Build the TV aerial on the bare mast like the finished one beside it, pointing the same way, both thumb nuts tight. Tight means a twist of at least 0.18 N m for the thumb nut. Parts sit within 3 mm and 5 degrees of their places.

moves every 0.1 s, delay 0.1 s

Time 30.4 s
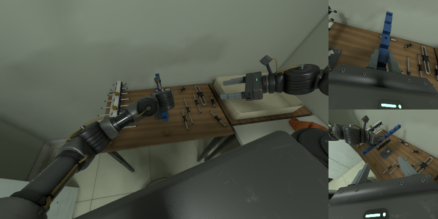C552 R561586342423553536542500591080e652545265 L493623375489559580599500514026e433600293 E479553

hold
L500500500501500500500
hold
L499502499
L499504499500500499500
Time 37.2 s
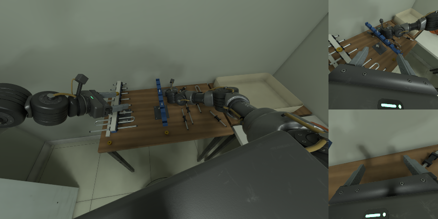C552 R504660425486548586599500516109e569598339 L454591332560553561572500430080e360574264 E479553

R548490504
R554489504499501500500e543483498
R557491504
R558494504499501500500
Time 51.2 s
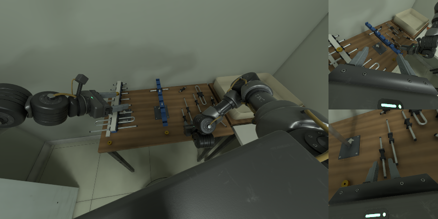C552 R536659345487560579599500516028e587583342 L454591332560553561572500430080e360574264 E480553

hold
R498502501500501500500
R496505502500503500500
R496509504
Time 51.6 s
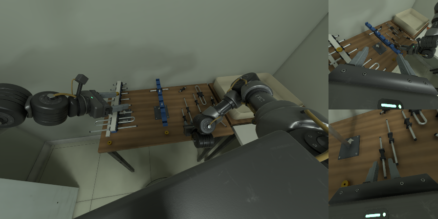C552 R536660346488560579599500515028e587584341 L454591332560553561572500430080e360574264 E479553

R498511506
R499513508
R498514509e480501505
R498511507e485504503
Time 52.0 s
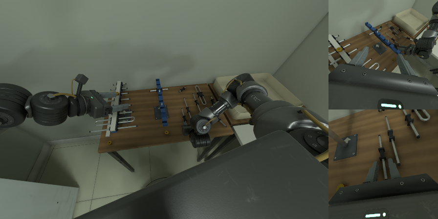C552 R535665348489560579599500514028e582585342 L453591332559553561572500430080e360574264 E479553

R500507504e492504501
R501504502e497503500
Re499502500
R500500500
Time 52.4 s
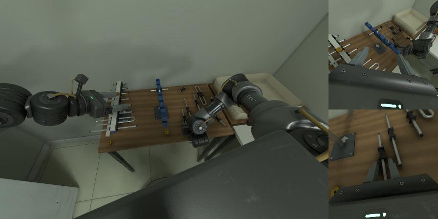C552 R535667350489560579599500514028e578586343 L453591332559553561572500430080e360574264 E479553

R500499500500500500472
hold
R500500500
hold
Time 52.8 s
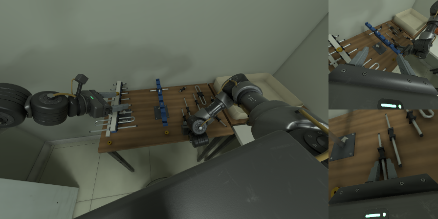C552 R535667350489560579599500514013e578586343 L454591332560553561572500430080e360574264 E479553

hold
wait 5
R500501499
hold
hold
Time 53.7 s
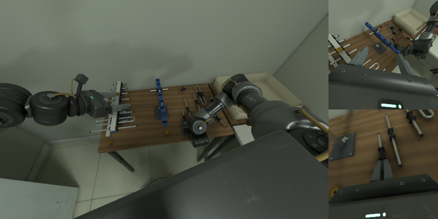C552 R535667350489560579599500514006e578586343 L454591332560553561572500430080e360574264 E479553

R497487500
R494472501
R489457504500497500500
R483450505501493501500
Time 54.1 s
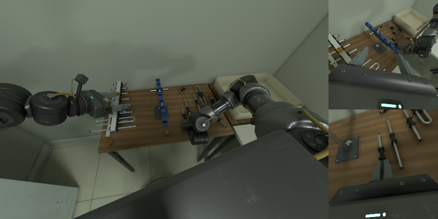C552 R533660350490561579599500513006e586586341 L454591332560553561571500430080e360574264 E480553

R477447507501489501500e525476499
R474448508501487500500e522473500
R472449509501484500500
R474451508501482501500e521471498
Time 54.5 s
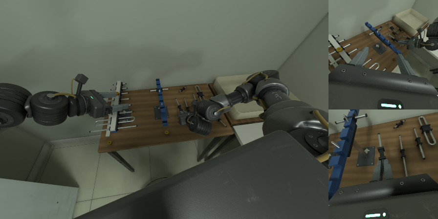C552 R524640353478560577596500528006e598578339 L454591332560552561572500430080e360574264 E479553

R478458507500481501500e527486489
R483466506500481500500e533502479
R488474505500481500500e534511474
R489479505501481501500
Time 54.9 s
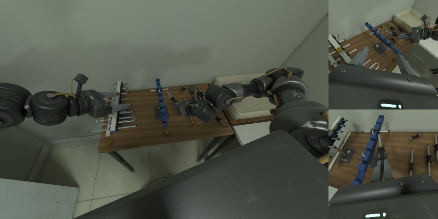C552 R516624356458560568585500552006e608571335 L454591332560552561571500430080e360574264 E479553

R490485505501480501500
R490489505501480501500
R489493506500480500500
R488497507500480500500
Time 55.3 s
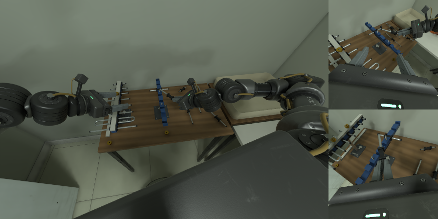C552 R512618358441559555568500574006e618572327 L453591332560553561572500430080e360574264 E479553

R486499509500480500500
R486502508499480500500
R485503508499481500500
R486504508500481500500
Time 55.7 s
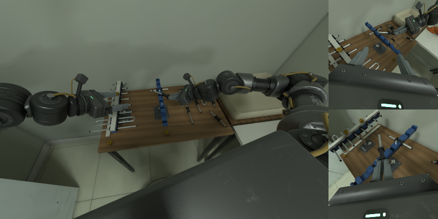C552 R506618362428560536545500590006e619571327 L453591332559553561572500430080e360574264 E479553

R487504508500480500500
R490504506500480500500
R493505505500481500500
R496506504500481499500
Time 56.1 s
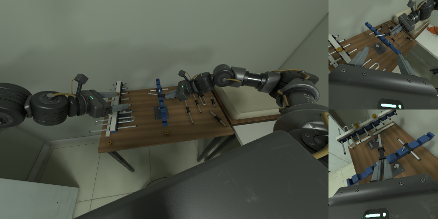C552 R501620365421559515518500598006e614571330 L454591332559553561572500430080e360574264 E479553

R499509504500482499500
R501513504500483499500
R502517504500486500500e485500510
R502517504500489500500
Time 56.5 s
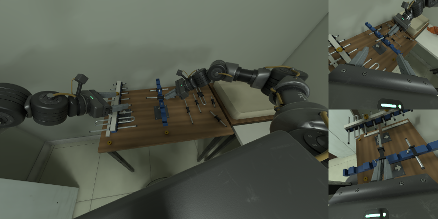C552 R501624367420560495493500600006e609571335 L454591332559553561572500430080e360574264 E479553

R501512503
hold
hold
R500499499500500500500
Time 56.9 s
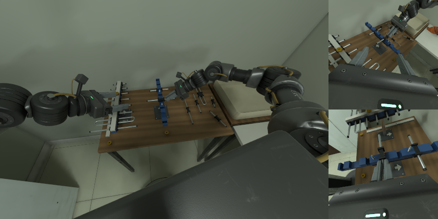C552 R501629367421560489486500599006e605572337 L454591332559553561572500430080e360574264 E479553

hold
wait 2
R500501500501500500500
R500501500502500500500
R500502500
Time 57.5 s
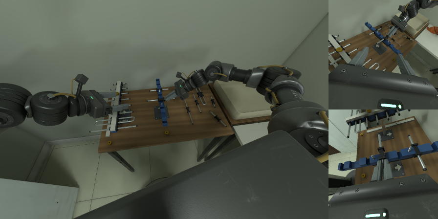C552 R501629367421560489486499599006e605572337 L454591332560553561572500430080e360574264 E479553

R501503500
R500505500
R500506500
R499506499
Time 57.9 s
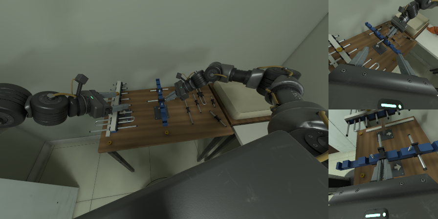C552 R501630368421560490486498599006e605572336 L453591332559553561572500430080e360574264 E479553

R500506499
R500506499
R500506500
R499504500
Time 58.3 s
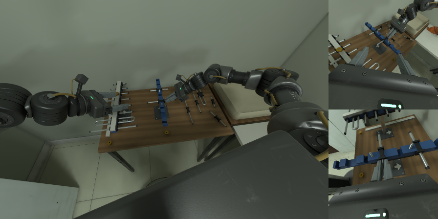C552 R501633367421560490486498599006e605573336 L454591332559553561572500430080e360574264 E479553

R499502500
hold
hold
R500501500500500499516
hold
